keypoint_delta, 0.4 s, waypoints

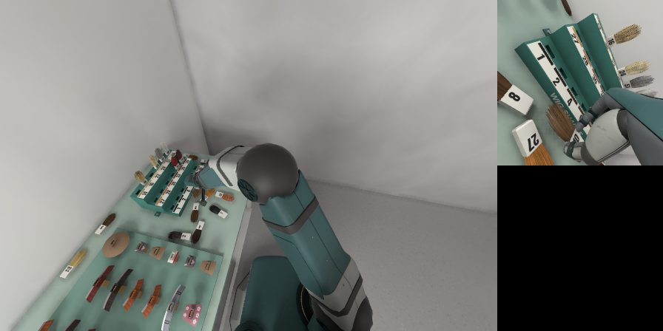R -232 670 437, 12 92 37, -95 0 31, 10, tips 15 29 124, 15 64 126, 7 44 66. Base. Head 13 50. Camera 715, 0 76 64, 100 0 0

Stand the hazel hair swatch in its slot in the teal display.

R509480543450515469476508474t500505499i501495499m500500500 B501500500
